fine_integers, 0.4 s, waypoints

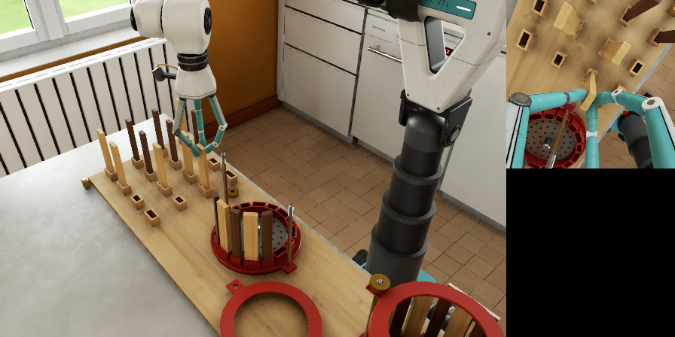R 492 -255 1044, 0 -1 -100, -100 -2 0, 5, tips 0 -12 199, 4 5 198, -5 5 198. Base. Camera 906 454 1635, -48 -61 -62, -78 63 -2
49161,-25451,104356,22453,-21902,54,471,0,-1231,19897,370,541,19769,-513,534,19778,0,0,0

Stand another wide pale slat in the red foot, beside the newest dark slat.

48827,-24508,109380,22111,-22248,33,3624,0,1683,18633,-2265,-1688,18149,2281,-1553,18045,1,4,0
